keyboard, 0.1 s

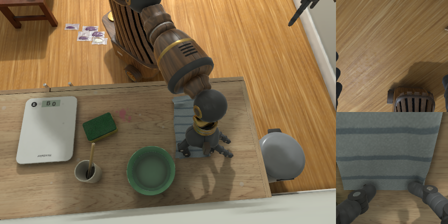R 104 694 147, 0 97 -25, 99 3 10, 40, tips 0 -30 145, 23 103 129, 0 28 146, -23 99 133. L 581 723 759, 0 100 0, -65 0 -76, 126, tips 0 76 145, 23 -74 147, 0 -74 147, -23 -74 147. Camera 713, 2 93 38, 100 -2 0

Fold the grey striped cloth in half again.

R> f1
